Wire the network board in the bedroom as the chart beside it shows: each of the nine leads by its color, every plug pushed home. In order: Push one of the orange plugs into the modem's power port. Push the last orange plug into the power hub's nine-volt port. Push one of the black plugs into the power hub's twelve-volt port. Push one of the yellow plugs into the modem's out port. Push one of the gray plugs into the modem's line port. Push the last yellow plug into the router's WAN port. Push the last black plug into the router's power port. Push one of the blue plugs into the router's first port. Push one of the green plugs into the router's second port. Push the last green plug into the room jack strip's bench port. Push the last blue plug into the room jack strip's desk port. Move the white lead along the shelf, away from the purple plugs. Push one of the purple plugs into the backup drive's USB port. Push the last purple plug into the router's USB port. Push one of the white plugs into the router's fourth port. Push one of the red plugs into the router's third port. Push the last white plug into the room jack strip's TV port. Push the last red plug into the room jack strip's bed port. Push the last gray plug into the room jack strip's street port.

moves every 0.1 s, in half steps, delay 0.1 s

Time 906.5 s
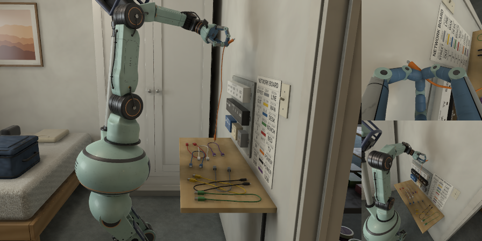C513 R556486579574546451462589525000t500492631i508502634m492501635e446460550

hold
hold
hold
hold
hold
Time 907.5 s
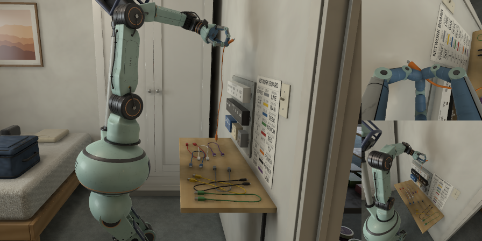C513 R556486579574546451462589525000t500492631i508502634m492501635e446460550

hold
hold
hold
hold
hold
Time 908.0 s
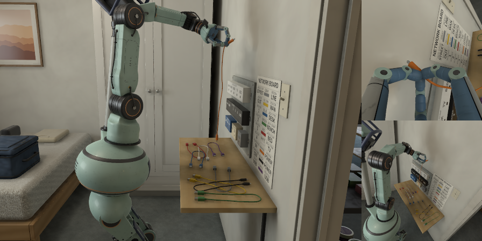C513 R556486579574546451462589525000t500492631i508502634m492501635e446460550

hold
hold
hold
hold
R503526498
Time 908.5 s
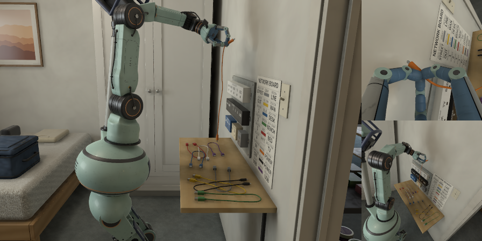C513 R556486579574546451462589525000t500492631i508502634m492501635e446460550

R508558494
R513592491
R515614490
R511624498
R501620509
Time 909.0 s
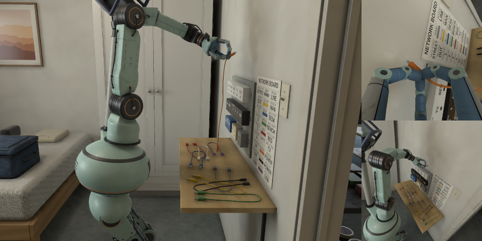C513 R558504578574545450462589525000t500492631i508502634m492501635e447460552

R475604538
R450584569
R437576585
R439574586501498502500
R451580585502494506500
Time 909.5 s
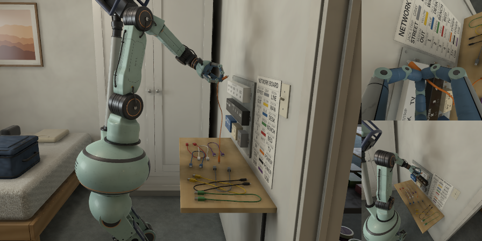C513 R550530590574545450463589525000t500492631i508502634m492501635e455462560

R469584583503490512500
R488590583507484517500
R499594582508480519500
R505598580506476520500
R505596580506474520500
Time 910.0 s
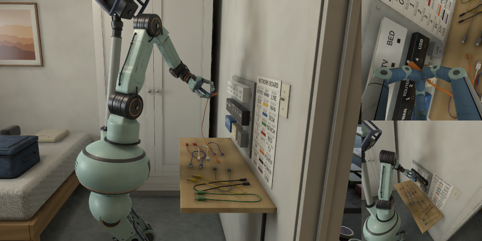C513 R543554613574554460451584523000t500492631i508502634m492501635e464467577

R504596579508474519500
R505598580507474517500
R508596581507476517500
R510598580507474517500
R518598577505474516500
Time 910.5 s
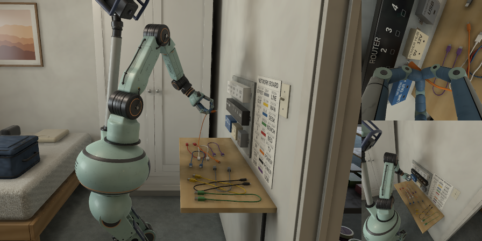C513 R544581635571567479434574514000t500492631i508502634m492501635e472477593

R529596577506474513500
R546586570507476510500
R560574558506478508500
R560544537506486506500
R553518515504492502500
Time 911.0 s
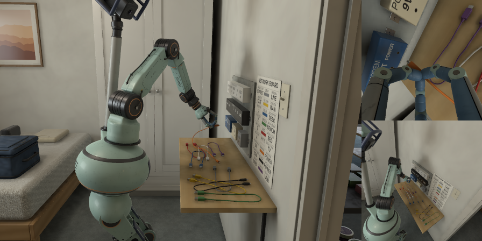C513 R553606654565576496424565501000t500492631i508502634m492501634e484493606

R531502503
R513498501
R503498501
R500498500502500499500
hold
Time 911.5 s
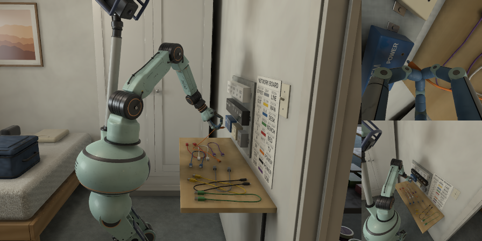C513 R560609656564577500423564500000t500492631i508502634m492501635e488496607

R500500500
R503500501
R510500501499500503500
R517502501498500508500
R519502500499500510500
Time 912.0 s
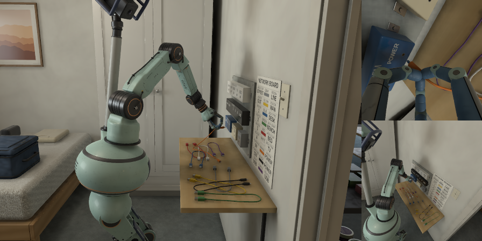C513 R561608656564577500423564500000t500492631i508502634m492501635e488496607

R520500501499500510500
R514500500
R509500499
R507498500
R506498501
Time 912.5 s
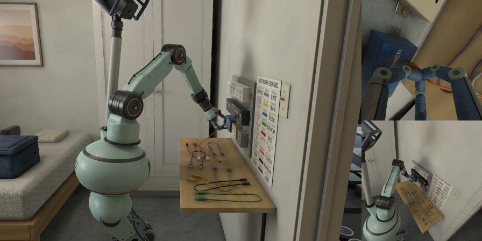C513 R565609656559581499419559500000t500492631i508502634m492501635e491498606

R506500501
R506500501
R504500499
hold
hold
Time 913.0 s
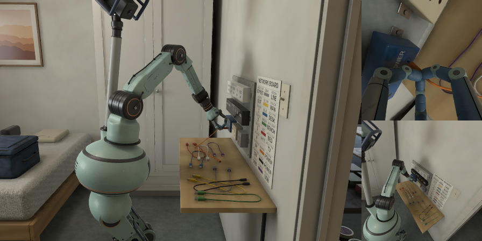C513 R566609656559581499419559500000t500492631i508502634m492502635e491498606

R504498499501500504500
R509498499500500507500
R513496501
R514498500
R516500499
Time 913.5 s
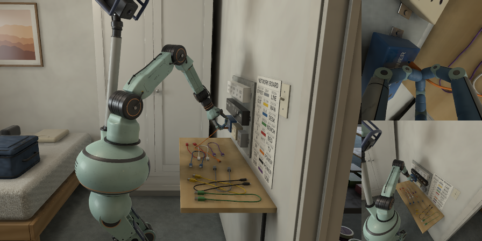C513 R566609657556583499417556500000t500492631i508502634m492502635e492498605

R519498500t500510493i478489481
R522498500
R523500499m522489480
Ri478488480
R517500501m523488480
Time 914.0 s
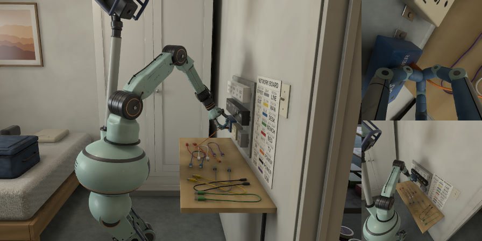C513 R568608656556583499417556500000t500494631i508504635m492503635e493499605

Rt500509492
hold
R514502500
R507502500
R497504499
R494504499
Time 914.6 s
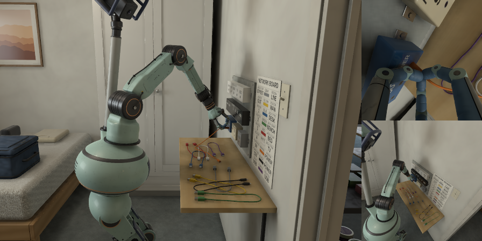C513 R568608656556583499417556500000t500494631i508504635m492503635e493499605

R493502500
R493502500
hold
hold
hold
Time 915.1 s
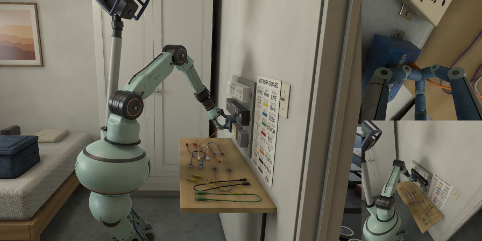C513 R567609656556583499417556500000t500492632i508501635m492501635e492499605

Rt500509493i480492482m520492482
Rt500501497i492499490m508499490
Rt500490501i506507496m494507496
Rt500486503i511510498m489510498
Rt500488503i513510500m487511500
Rt500493501m491506502
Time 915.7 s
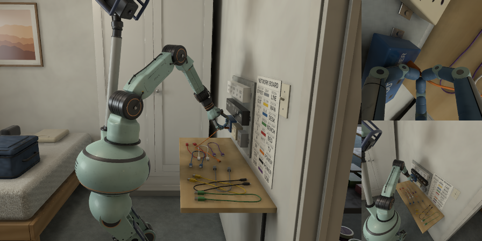C513 R567609656556583499417556500011t500484632i511506631m489505631e492499605

Rt500498499i504502500m497502500
Ri500500501
hold
hold
R487490499
R466474499t500498501
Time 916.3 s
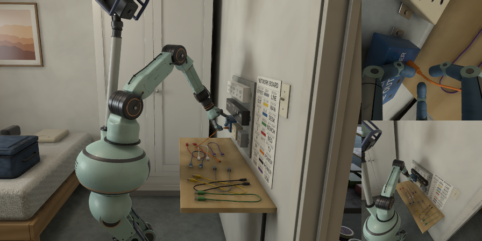C513 R567609656556583499417556500028t500479632i519511633m481511632e492499605

R444460484501510502500
R431452457502526506500t500500501
R435460428503544508500t500501500
R456478404503558508500
R480500393502564506500
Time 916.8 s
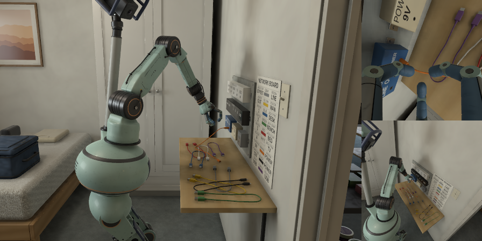C513 R553599648554584491417554515028t500478633i519511633m481511632e484487600

R498514391502568506500
R503526392501568504500
R505536396501568504500
R505550403501568504500
R505564410501568504500
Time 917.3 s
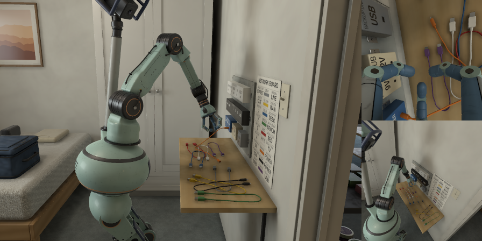C513 R550603619536586466440550562028t500478633i519511633m481511632e488486594

R506576419499566503500
R504584430498564501500
R502578446498554501500
R500558464498538501500
R500536481497522499500
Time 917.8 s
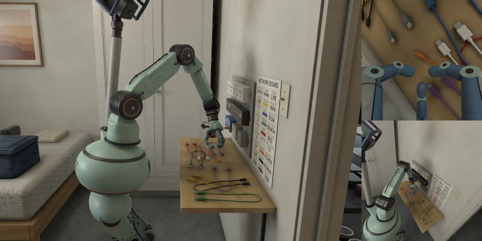C513 R550623598509587451483550585028t500478633i519511633m481511632e503500594

R500516493499510498500
hold
hold
hold
R500500500500490500500
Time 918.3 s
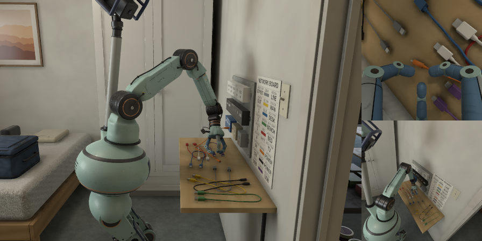C513 R550628595504586450493550586028t500478633i519511633m481511632e506504594

R500502500497480499500
R499502498497474499500
R499504498497472499500
R499504496497472499500
R499504496497472499500
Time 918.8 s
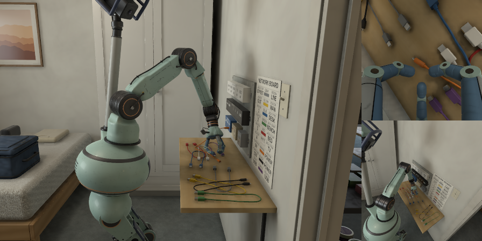C513 R550628595513586450478552583028t500478633i519511633m481511632e504502595

R501502497496472498500
R501502497498472497500
R498504497499472498500
R498504497497472499500
R499504496497472499500
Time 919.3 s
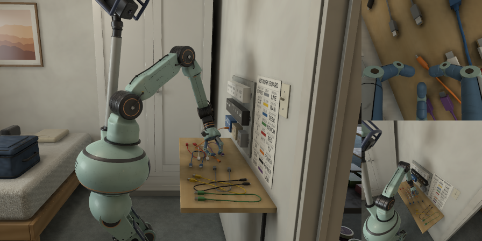C513 R551629594527584453458554573028t500478633i519511633m481511632e502500595

R501506497497476499500
R504518492499486498500
R508530490499494498500
R506528491
R502520496
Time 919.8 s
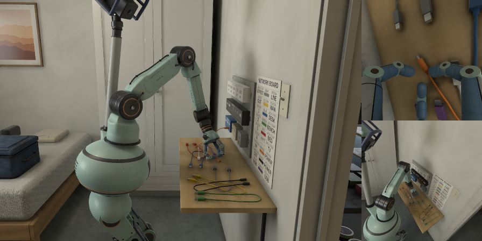C513 R552633592536583457447556563028t500478633i519511633m481511632e503501595

R500510500
R500506500i500503500
Ri501505501
hold
Rt500505500i496502501m504498501
R498504501i495501501
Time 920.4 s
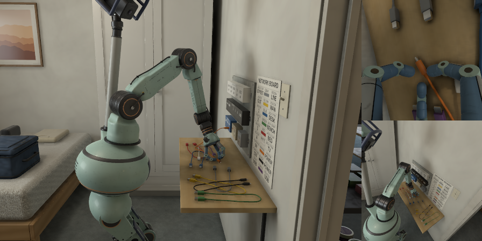C513 R552635592535583457446555563027t500478633i519507632m481511632e504503595

R498506504t500505500m504498500
R496506505t500504500i495500501m505498500
R496508505t500504500i495500501m505498500
Rt500504500i495501501m505498500
R498508504t500499500i498504501m505499500
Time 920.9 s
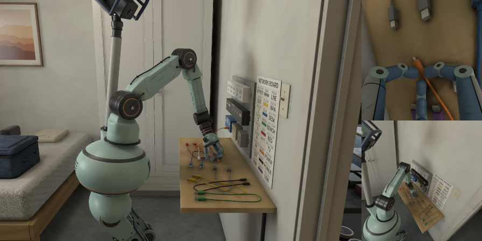C513 R552636592535583457446555563013t500485633i513503632m486507633e504503596

Ri499503500m505498500
R499508503m505498500
Rm505498500
Rm505498500
R498502501m505498499
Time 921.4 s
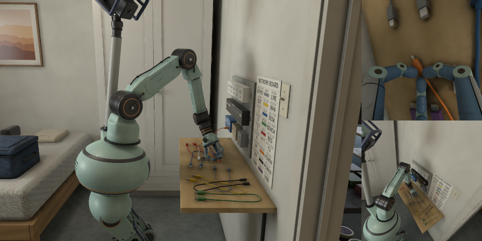C513 R551636593536583457446556563010t500483633i512503632m492504633e504504596

R500494500t500504498i495501498m505498496
R500480500t500505498i493500497m504498496
R500468500i493498497m504498496
R500460500t500503499i493498497m506498496
R500458500t500503498i493497496m507498495
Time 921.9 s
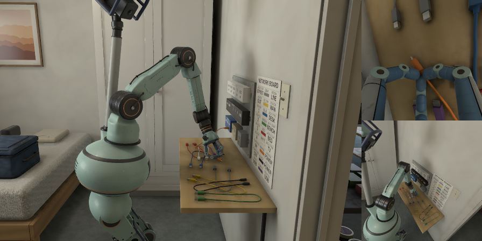C513 R551632593536583457446556563004t500488631i510504632m494502632e502501595

R500466500t500503498i492497495m508497494
R500480500t500503498i491497495m509497494
R500490500t500503499
Rt500504498i490497494m511497493
Rt500505498i489496493m512496492
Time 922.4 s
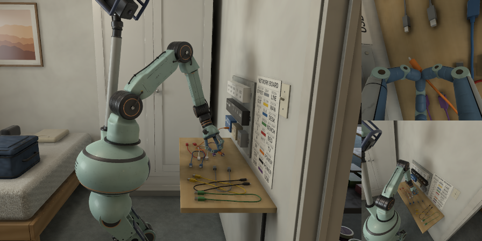C513 R551625593536583457447556563002t500489630i509503632m494501633e499495593

Rt500505497i488495492m513495491
R499498503500498500500t500506496m513495490
R499480513499490498500t500507496i487494490m514494489
R497456528498476494500i486494490
R493436548496460491500m515494489
